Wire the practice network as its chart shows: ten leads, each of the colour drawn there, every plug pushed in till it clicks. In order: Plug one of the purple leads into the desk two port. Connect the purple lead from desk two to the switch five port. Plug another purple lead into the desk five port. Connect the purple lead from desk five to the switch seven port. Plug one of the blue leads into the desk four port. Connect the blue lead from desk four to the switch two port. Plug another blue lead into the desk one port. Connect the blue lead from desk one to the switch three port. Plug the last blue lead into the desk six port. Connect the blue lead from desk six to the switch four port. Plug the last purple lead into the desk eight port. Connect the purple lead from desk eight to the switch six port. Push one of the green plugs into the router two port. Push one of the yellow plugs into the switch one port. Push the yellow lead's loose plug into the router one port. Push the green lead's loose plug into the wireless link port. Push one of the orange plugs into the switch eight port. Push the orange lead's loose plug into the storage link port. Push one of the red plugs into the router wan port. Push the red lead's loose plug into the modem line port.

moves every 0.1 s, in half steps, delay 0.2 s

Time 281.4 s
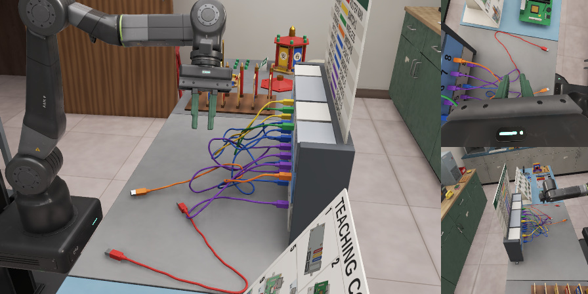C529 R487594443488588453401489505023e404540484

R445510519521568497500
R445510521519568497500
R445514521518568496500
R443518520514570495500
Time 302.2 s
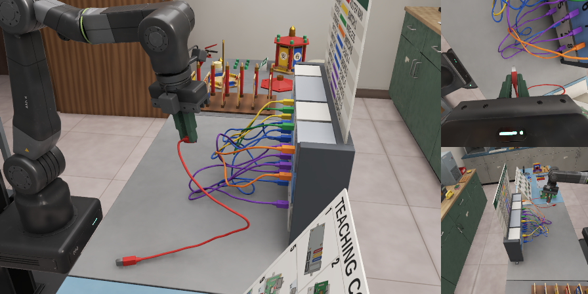C529 R484597441518598507585488448011e390537478

R524478560468554473500
R525480562467554475500
R527482563465552476500
R529484563462552478500
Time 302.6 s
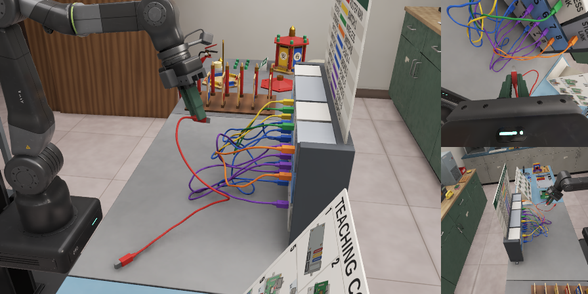C529 R490591455537589472548456424011e377535484

R532486566460550479500
R538488570454546480500
R543488573447538480500
R550492577442522483500
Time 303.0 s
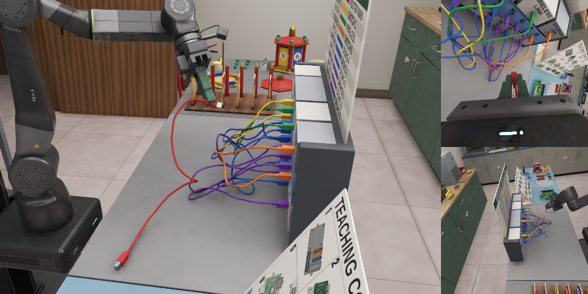C529 R495588468534573440516433427011e386536488

R557498581439504488500
R565508577437488496500
R573514569438478500500
R583522555448478503500
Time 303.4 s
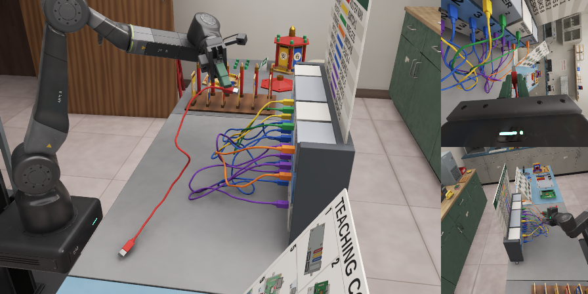C529 R506586485529538412495409460011e408543502

R592526543460482502500
R593528522479490503500
R586526504491496502500
R564520494
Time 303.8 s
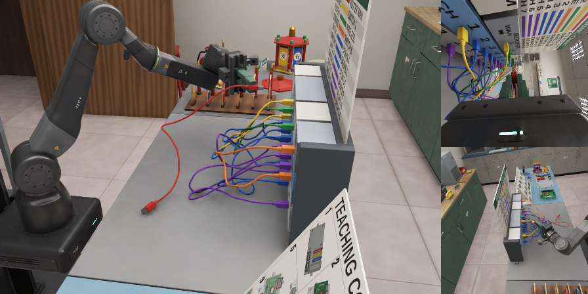C529 R523591499542503409499400496011e425554512

R542512490
R519504491
hold
hold
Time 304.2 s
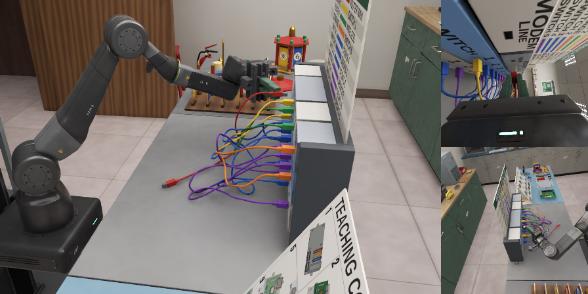C529 R539596499544500410500400500011e437563515

hold
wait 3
R497496495
hold
hold
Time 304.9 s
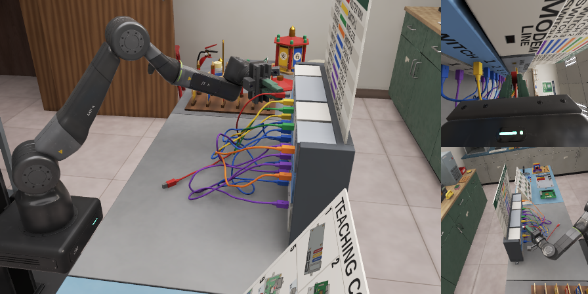C529 R539596499544500410500400500011e437563515

hold
R499498498
R503498497
R506498493
R508498494
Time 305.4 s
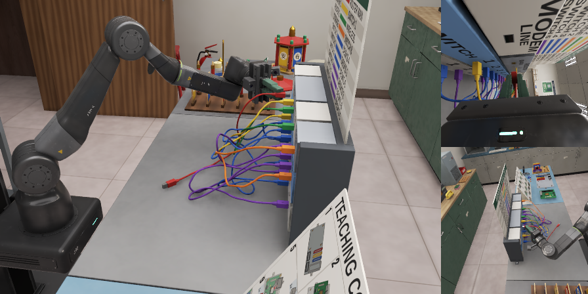C529 R539595499544500410500400500011e437563515

R509498496
R509498498
R509498496
R509500496
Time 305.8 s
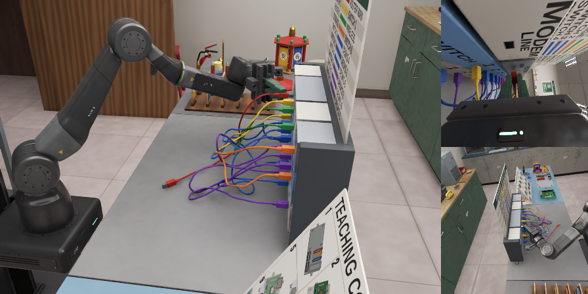C529 R541595498544500410500400500011e438564515

R511500497
R514500495
R511500497
R514500495
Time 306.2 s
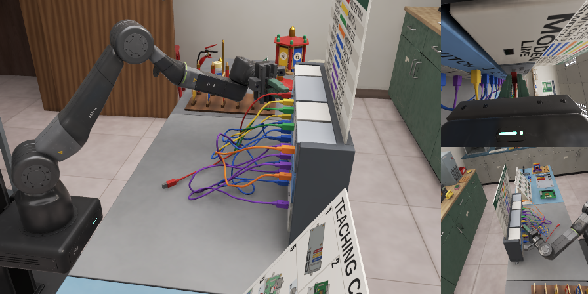C529 R543595498543500410500400500011e440566515

R514500495
R516500496
R514502495
R514502495
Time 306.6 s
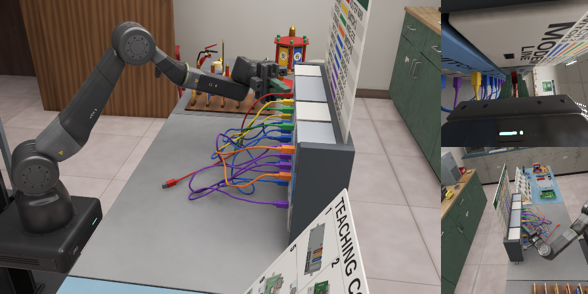C529 R544595498543500410500400500011e441566515

R516502494
R518502494
R522502493
hold
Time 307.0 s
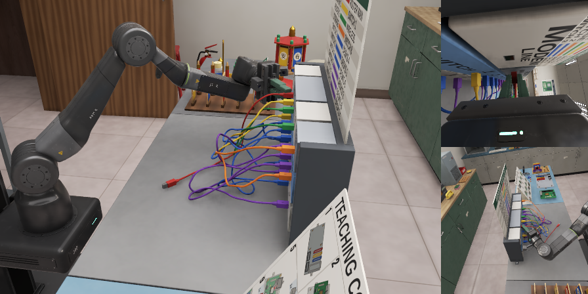C529 R544595498542500409500400500011e442567515

R518502494
R514502495
R507500496
R503500497
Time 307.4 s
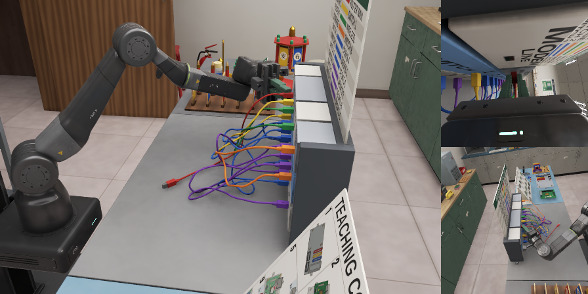C529 R544595498542500409500400500011e442567515

R499500498
R499500498
hold
hold
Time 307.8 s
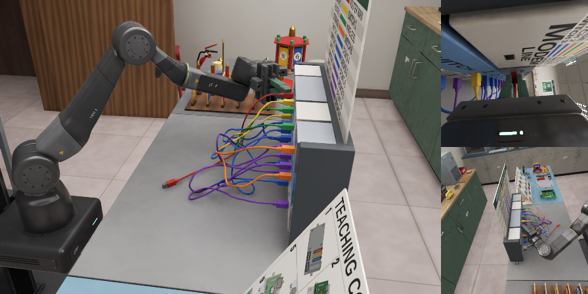C529 R544595498543499410500400501011e441566515

R499500498502500501516
hold
hold
hold
hold
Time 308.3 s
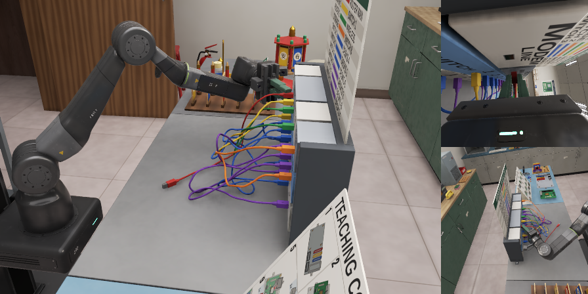C529 R544595498543500410500400500011e441566515

hold
R495496503
R487496517
R479490534
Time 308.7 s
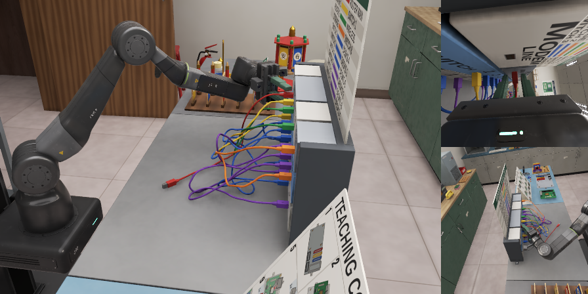C529 R544596497543500410500400500027e441566515

R467468547
R457448547
R450436526504500499500
R444442500513498497500
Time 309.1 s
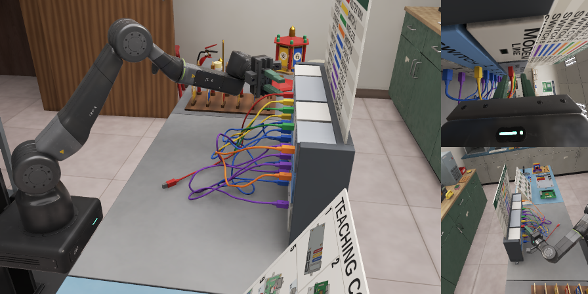C529 R539591506543500410500400500027e438565518

R434464475535498495500
R427488464556498492500
R428506458567496489500
R434514458570496487500
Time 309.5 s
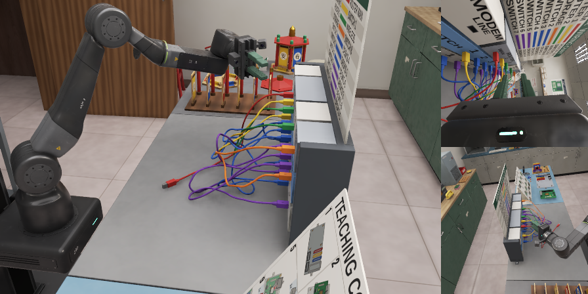C529 R525582504545520413497403476027e420551512

R436518459570500487500
R440518461566510486500
R443514464560526485500
R450512468552540483500
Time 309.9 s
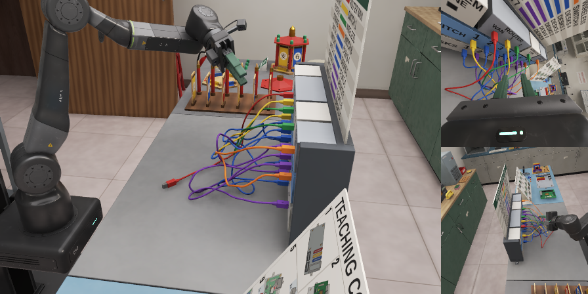C529 R511586495549554431487427433027e401540499

R458512472544548481500
R461510473539554477500
R461508473536556474500
R461508473532556471500
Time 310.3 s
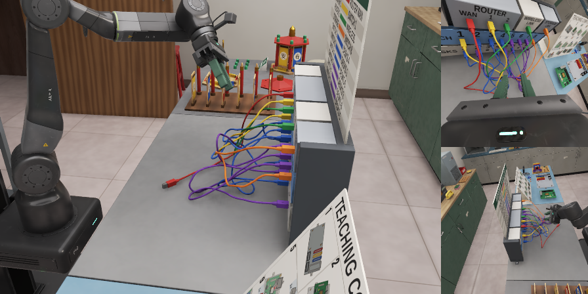C529 R503588490538569439458454422027e395538496

R459510475528556470500
R460510473523556469500
R458510472516560469500
R456510472510564476500
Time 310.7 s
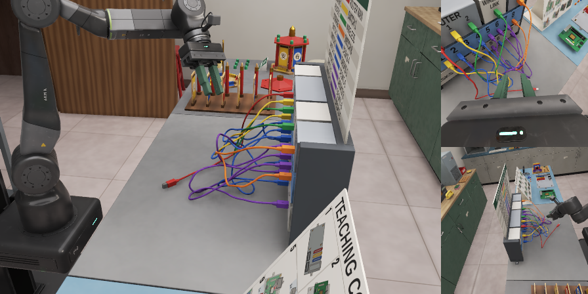C529 R494591484528576441418487444027e390537492

R456512470505568487500
R456512470502570494500
R454516469501570498500
R456518472500570500500
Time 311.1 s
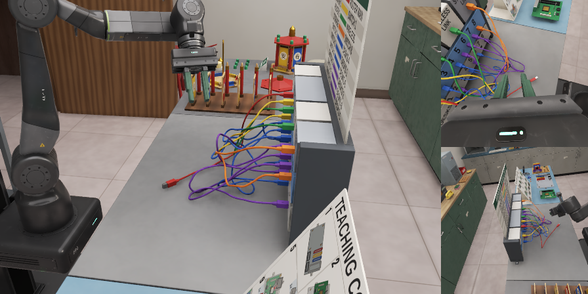C529 R484593477507576436401500489027e393537492

R458524472500570500500
R460536473500568500500
R460558473499560502500
R463580476498548501500
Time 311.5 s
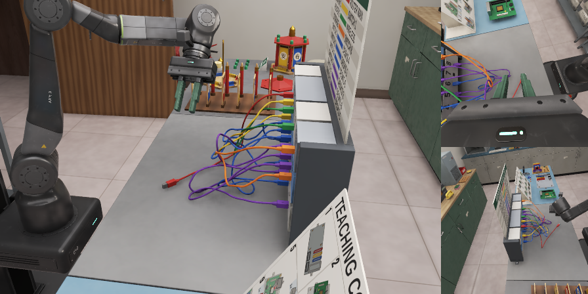C529 R475599472475577441408500540027e401539493

R472596482495526503500
R480606489495508505500
R491608496495500505500
R496598499495500503500
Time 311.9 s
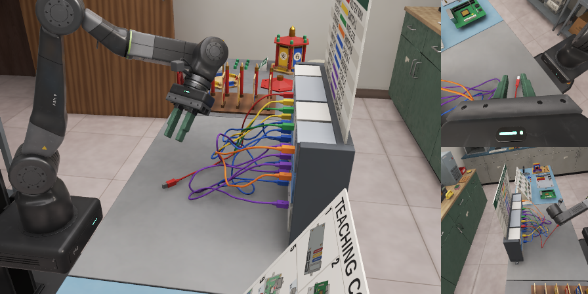C529 R470616468461574446419500559027e406541492

R500574500
R498548499
R498522499
hold
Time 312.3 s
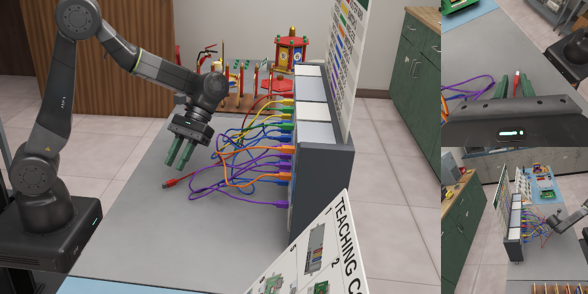C529 R469635467459572444419500559027e415545495

hold
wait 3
R500498500
hold
hold
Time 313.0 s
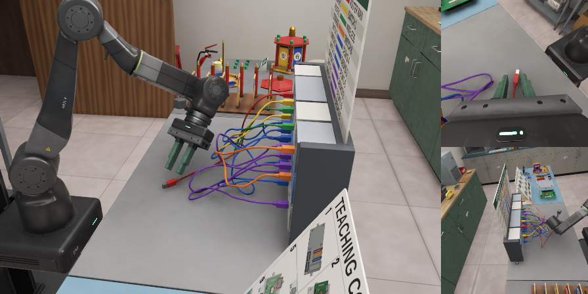C529 R469636468459572444419500559027e416545495

R494510498498500501500
R491522496
R491532494498502501500
R491534494
R495526497500502500500
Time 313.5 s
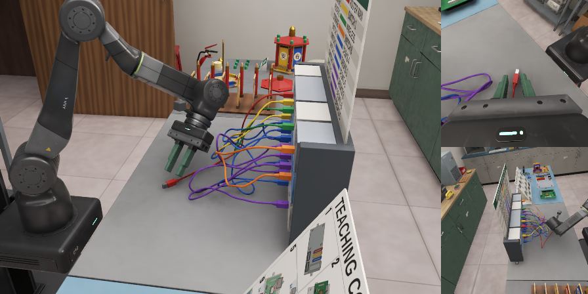C529 R469639467459571443419500559027e417546495

R496516499500502500473
R498508499500500500500
hold
hold
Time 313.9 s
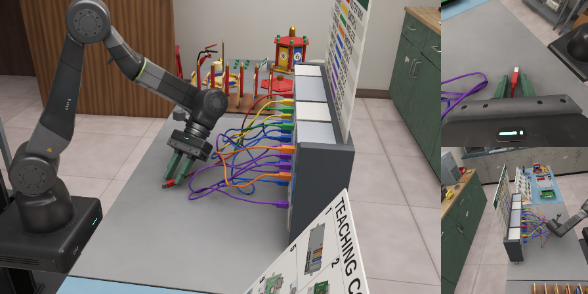C529 R468645467457571444420500560027e420547496

hold
hold
R498496499
R498482499
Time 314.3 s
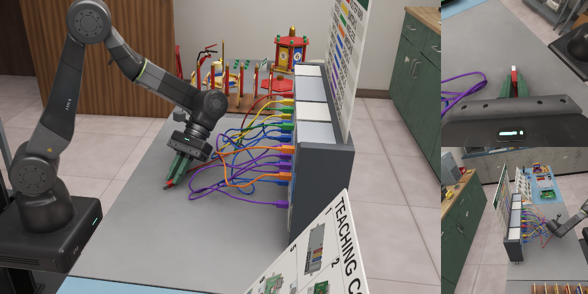C529 R468645467457571443420500560011e420547496

R499462504503498497500
R503436513513492491500
R507416522522482485500
R513410530527466484500
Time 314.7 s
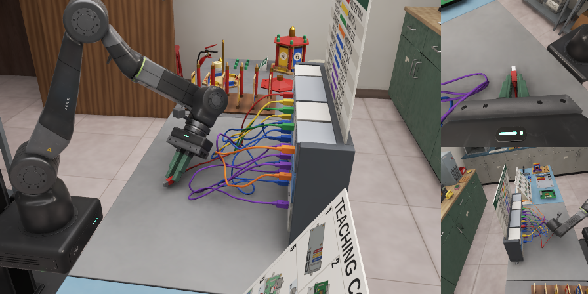C529 R468640467459572444419500559011e414544495

R519418538528450487500
R523426545521438491500
R524430550511434497500
R526436552504434501500
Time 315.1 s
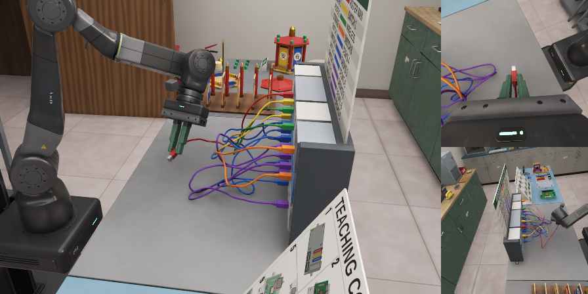C529 R471624473479585451408500539011e399539492

R529440553502434507500
R534446552498436516500
R535452548493440527500
R535460546486444536500
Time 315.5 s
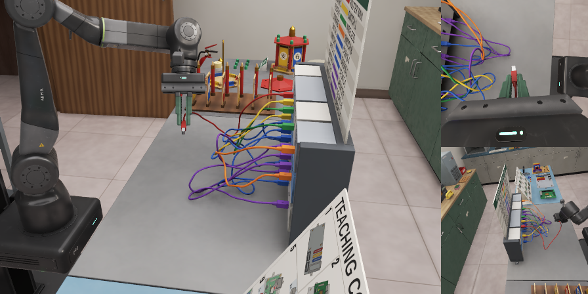C529 R477609485503587451400498490011e389537491

R534466544483448541500
R534470542477450541500
R536470543471450538500
R538472543469450533500
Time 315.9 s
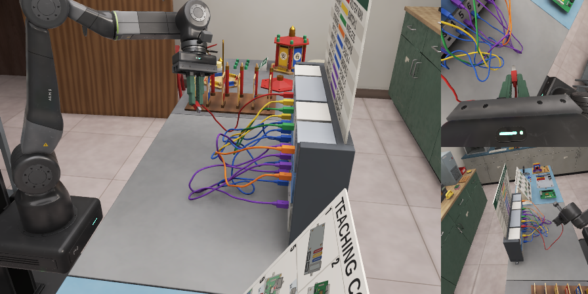C529 R484600495503584446417472452011e397539497

R539474541466450528500
R537478539461448523500
R538480537460448518500
R540482535459448514500
